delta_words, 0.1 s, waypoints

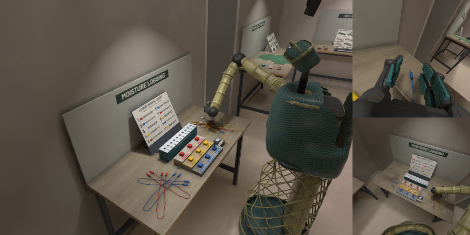R 253 1042 1859, -4 38 93, 100 0 4, 50. Base. Camera 1166, -2 52 86, 100 5 0

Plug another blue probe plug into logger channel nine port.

R right 9 down 18 away 26 ccw 6 close 27 B500500500
